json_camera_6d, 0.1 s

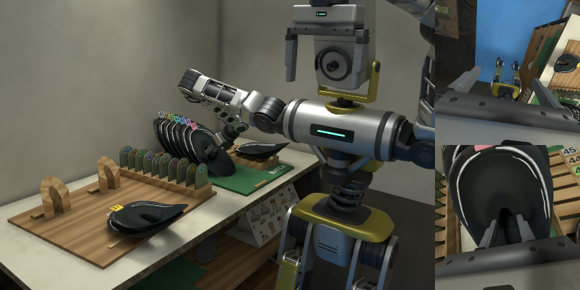R -26 24 1622, -55 53 64, 63 -24 74, 40. L 183 -118 669, -1 95 31, -78 -21 60, 110. Base. Camera 628, 1 -95 -31
{"right": {"position": [-0.026, 0.024, 1.622], "rotation": [-0.548, -0.812, 0.201, 0.628, -0.240, 0.740], "gripper": 0.040}, "left": {"position": [0.183, -0.118, 0.669], "rotation": [-0.630, 0.238, -0.739, -0.776, -0.205, 0.596], "gripper": 0.110}, "base": [0.000, 0.000, 0.000]}

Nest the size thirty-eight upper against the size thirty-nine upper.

{"right": {"position": [-0.024, 0.023, 1.619], "rotation": [-0.548, -0.812, 0.201, 0.628, -0.240, 0.740], "gripper": 0.040}, "left": {"position": [0.183, -0.118, 0.669], "rotation": [-0.630, 0.238, -0.739, -0.776, -0.206, 0.596], "gripper": 0.110}, "base": [0.000, 0.000, 0.000]}
